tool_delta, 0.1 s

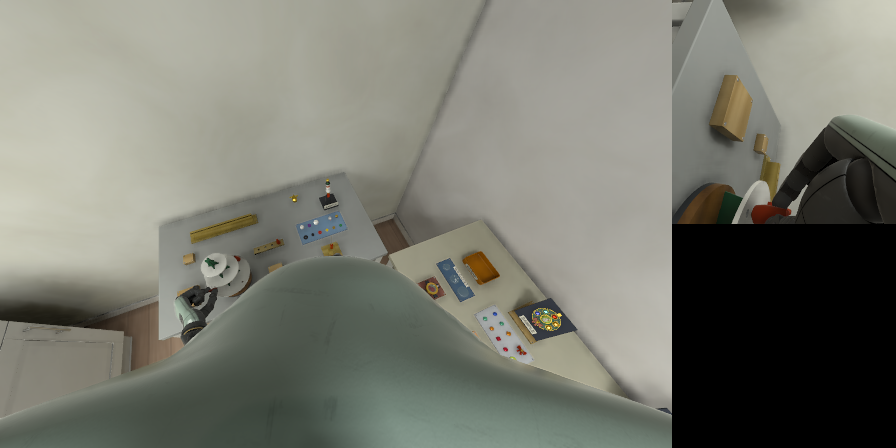R -446 806 181, 16 59 79, -96 -9 26, 0, tips 19 42 148, 22 68 150, 8 54 76, -13 52 67. Base. Camera 1718, 0 87 49, 100 0 0

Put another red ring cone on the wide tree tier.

R504500503500500500501t501509498i501492498m500500500r500500500 B500500500
